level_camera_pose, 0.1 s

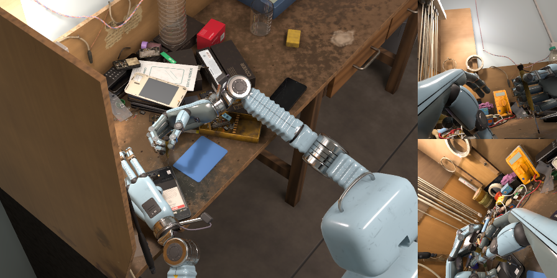R -102 1279 976, -13 0 -99, -96 26 12, 4, tips 17 76 127, 24 94 125, 7 100 128, -11 108 123, -28 111 106. L -161 1323 919, -10 60 80, 60 68 -43, 108, tips 15 -30 126, 25 -155 128, 6 -155 127, -9 -63 72, -21 -61 62. Camera 2145, 0 79 61, 100 0 0
R474820494487500401404526512004t500500500i500500500m500500500r500500500l500500500 L460831480490560580560568457108t500500500i500500500m500500500r500500500l500500500

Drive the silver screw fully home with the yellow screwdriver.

R474820494487500401404526512000t502507498i499492497m501500500l500499500 L460831480489559580560568458108t499502500l501500500
